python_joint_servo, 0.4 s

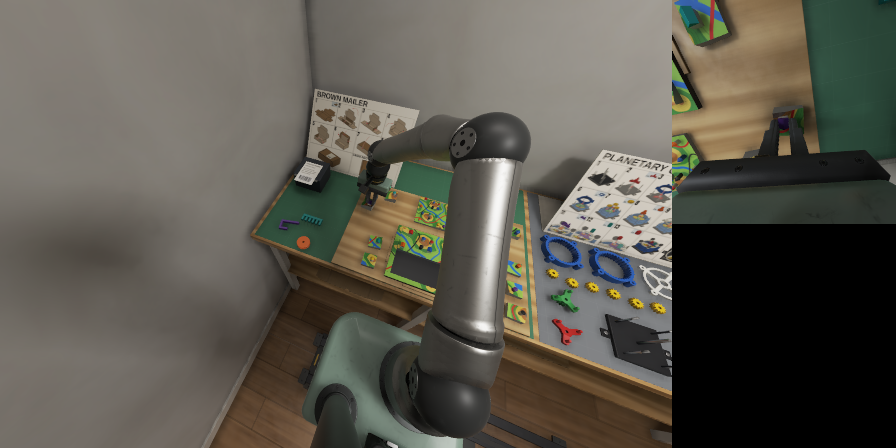R joints -10 48 24 91 -25 45 -129, 553 252 52, 0 0 -100, 13 99 0, 14. Torso joints 526. Base. Camera -2 176 724, 51 20 -84, 37 -93 0
arm.servo_j([-0.171, 0.843, 0.415, 1.597, -0.437, 0.793, -2.243])
arm.gripper.move(0.014)
torso.move(0.526)
base.move(0.000, 0.000, 0.000)

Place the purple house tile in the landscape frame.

arm.servo_j([-0.129, 0.664, 0.338, 1.753, -0.301, 0.772, -1.908])
arm.gripper.move(0.000)
